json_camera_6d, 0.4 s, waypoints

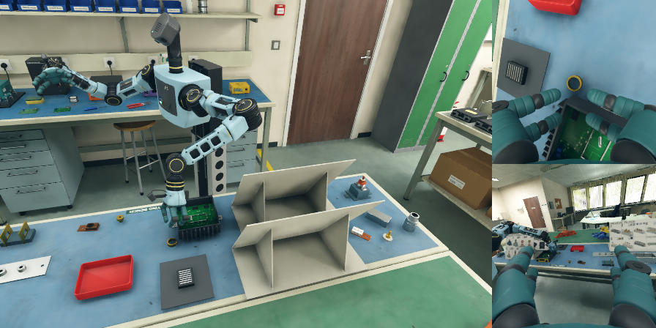R -809 -341 1176, 51 54 -67, -86 36 -37, 112, tips 19 -66 131, 19 66 131, -19 66 131, -19 -66 131. L -253 216 968, -8 98 15, -55 -17 81, 30, tips 19 23 109, 19 -23 109, -19 -23 109, -19 24 109. Base. Camera 781, 4 -84 -55
{"right": {"position": [-0.809, -0.341, 1.176], "rotation": [-0.036, -0.760, -0.649, -0.858, 0.356, -0.369], "gripper": 0.112, "thumb": [0.019, -0.066, 0.131], "index": [0.019, 0.066, 0.131], "middle": [-0.019, 0.066, 0.131], "ring": [-0.019, -0.066, 0.131]}, "left": {"position": [-0.253, 0.216, 0.968], "rotation": [-0.829, 0.019, -0.560, -0.554, -0.172, 0.814], "gripper": 0.030, "thumb": [0.019, 0.023, 0.109], "index": [0.019, -0.023, 0.109], "middle": [-0.019, -0.023, 0.109], "ring": [-0.019, 0.024, 0.109]}, "base": [0.000, 0.000, 0.000]}

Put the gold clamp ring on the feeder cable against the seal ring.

{"right": {"position": [-0.809, -0.340, 1.175], "rotation": [-0.036, -0.760, -0.649, -0.858, 0.356, -0.370], "gripper": 0.112, "thumb": [0.019, -0.066, 0.131], "index": [0.019, 0.066, 0.131], "middle": [-0.019, 0.066, 0.131], "ring": [-0.019, -0.066, 0.131]}, "left": {"position": [-0.259, 0.250, 0.961], "rotation": [-0.842, 0.240, -0.483, -0.538, -0.455, 0.710], "gripper": 0.030, "thumb": [0.019, 0.023, 0.109], "index": [0.019, -0.023, 0.109], "middle": [-0.019, -0.023, 0.109], "ring": [-0.019, 0.024, 0.109]}, "base": [0.000, 0.000, 0.000]}
